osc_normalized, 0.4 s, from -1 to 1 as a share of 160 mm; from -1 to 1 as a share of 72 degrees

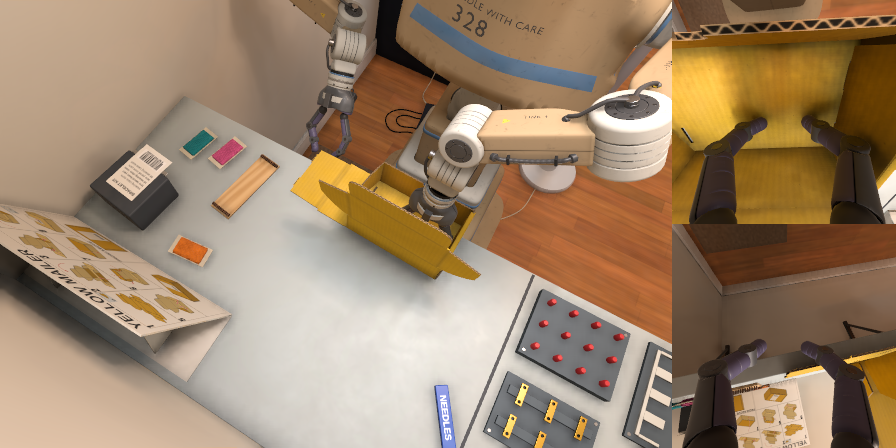R 285 -261 -21, 68 15 -71, 3 97 24, 40, tips 0 -29 146, 0 28 146. L 390 32 19, 15 -1 -99, 4 100 0, 40, tips 0 29 146, 0 -27 146. Base. Camera 784 57 873, -35 -20 -91, -51 86 1

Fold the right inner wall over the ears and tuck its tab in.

[0.131, -0.002, 0.062, -0.006, -0.009, -0.004, 0.37, 0.000, 0.000, 0.000, 0.000, 0.000, 0.000, 0.000, 0.000, 0.000, 0.000, 0.000, 0.000, 0.35, 0.000, 0.000, 0.000, 0.000, 0.000, 0.000, 0.000, 0.000, 0.000]
